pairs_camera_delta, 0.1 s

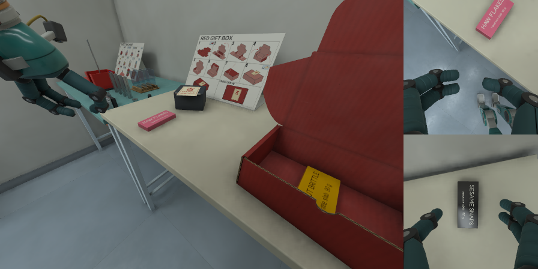R 666 -61 337, 23 66 72, 67 43 -60, 93, tips 0 -56 146, 12 55 147, -12 55 146. L -240 -48 281, 4 55 83, 100 5 -8, 32, tips 0 26 130, 12 -24 130, -12 -24 131. Base. Head 0 35. Camera 243, 0 -82 -57

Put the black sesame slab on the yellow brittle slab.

R: position x=-1 y=-1 z=+0 rotation rx=+0.0 ry=+0.3 rz=-0.4 grip=+1 thumb thumb_x=+0 thumb_y=+0 thumb_z=+0 index index_x=+0 index_y=+0 index_z=+0 middle middle_x=+0 middle_y=+1 middle_z=+0 | L: position x=+0 y=+0 z=+0 grip=+1 thumb thumb_x=+0 thumb_y=+0 thumb_z=-1 index index_x=+0 index_y=+0 index_z=+0 middle middle_x=+0 middle_y=+0 middle_z=+0 | base forward=+0 left=+0 turn_left=+0.0
